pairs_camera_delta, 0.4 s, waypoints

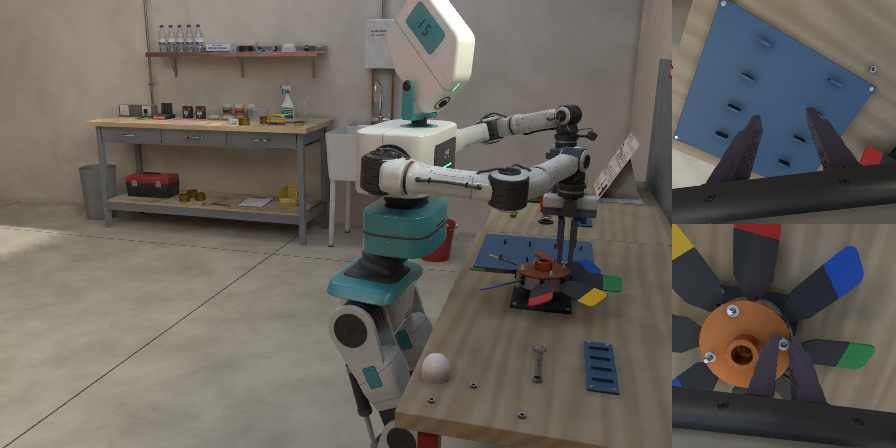R 595 89 1730, 0 96 26, 95 8 -31, 14. L 699 -77 2067, 1 97 26, 31 24 -92, 58. Base. Camera 651, -1 -97 -26

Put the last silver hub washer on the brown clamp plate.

R: position x=+0 y=+5 z=+2 rotation rx=+0.0 ry=+0.0 rz=-0.2 grip=-14 | L: position x=+0 y=+0 z=+0 rotation rx=+0.1 ry=+0.0 rz=+0.0 | base forward=+0 left=+0 turn_left=+0.0
